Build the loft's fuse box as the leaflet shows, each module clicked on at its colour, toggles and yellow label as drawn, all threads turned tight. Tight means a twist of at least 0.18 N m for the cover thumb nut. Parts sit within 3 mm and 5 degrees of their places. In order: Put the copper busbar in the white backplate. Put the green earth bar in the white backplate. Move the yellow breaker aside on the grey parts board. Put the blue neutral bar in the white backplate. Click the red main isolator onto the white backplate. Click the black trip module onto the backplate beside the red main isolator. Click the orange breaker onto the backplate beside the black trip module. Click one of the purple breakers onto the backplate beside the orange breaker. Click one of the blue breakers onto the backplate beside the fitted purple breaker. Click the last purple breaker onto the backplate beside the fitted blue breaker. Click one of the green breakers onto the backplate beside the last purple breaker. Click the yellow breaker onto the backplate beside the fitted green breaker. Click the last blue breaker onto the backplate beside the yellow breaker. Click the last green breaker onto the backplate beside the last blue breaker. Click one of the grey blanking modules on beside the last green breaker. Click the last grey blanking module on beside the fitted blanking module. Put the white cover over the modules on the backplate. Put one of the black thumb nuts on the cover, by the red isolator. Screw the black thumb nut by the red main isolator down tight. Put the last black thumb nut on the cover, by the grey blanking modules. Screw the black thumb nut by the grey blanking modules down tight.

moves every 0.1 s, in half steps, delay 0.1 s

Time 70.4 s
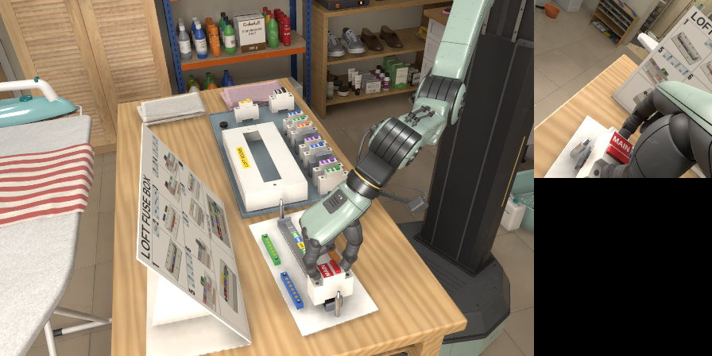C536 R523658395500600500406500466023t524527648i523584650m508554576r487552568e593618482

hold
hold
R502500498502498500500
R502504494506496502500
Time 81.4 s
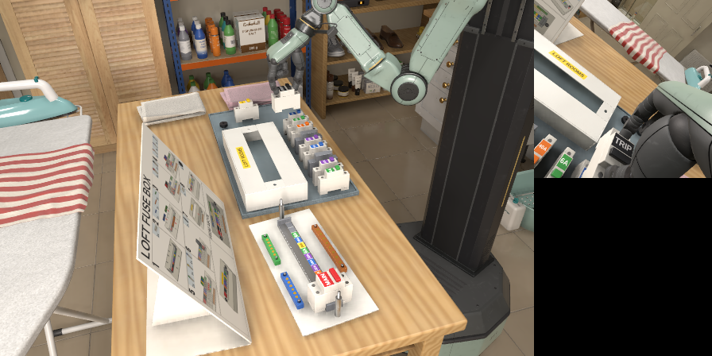C536 R507641556500600501404500473022t519528648i521585650m508554576r487552567e597641551

R511500391
R509498391498498500500
R509498393498496500500
R509498393
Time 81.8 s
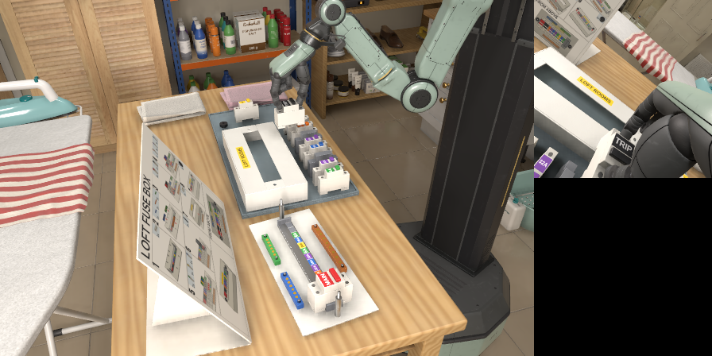C536 R509641532500600500404500472022t519528648i520585650m508554576r487552567e600642543

R509498391
R509498391
R509498391498498500500
R509498391
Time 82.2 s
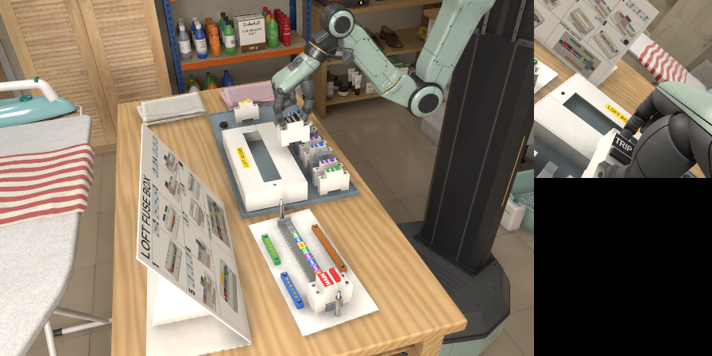C536 R511641511500600500404500471022t519528648i520585650m508554576r487552567e600642536

R509498393500498500500
R511500393
R511498391498498500500
R509498391
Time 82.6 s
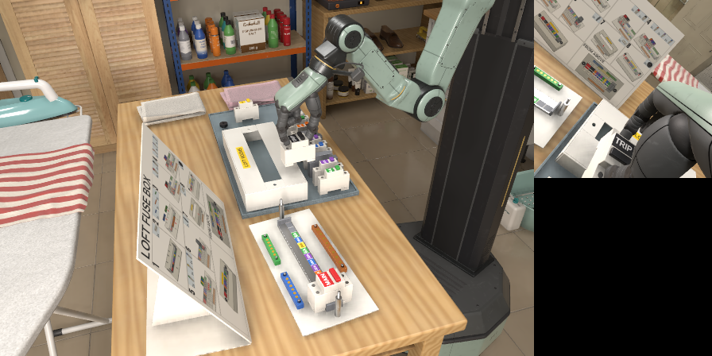C536 R513641484500600501405501470022t519528648i520585650m508554576r487552567e598640526

R509498393498498502500
R509498393
R509498393498498500500
R509498391
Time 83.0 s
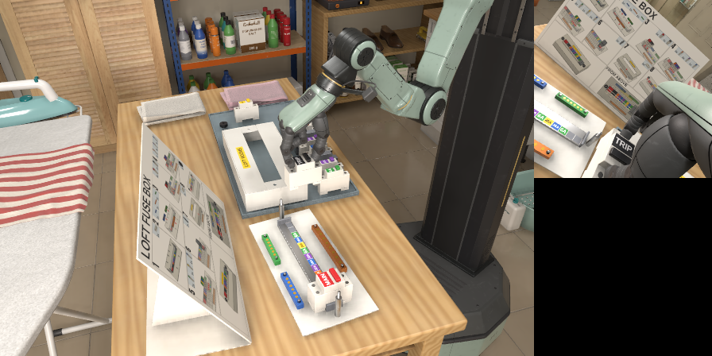C536 R515641460500600501405500469022t519528648i520585650m508554576r487552567e595637516

R509498391498498500500
R509498391
R509500393498498500500
R509506395
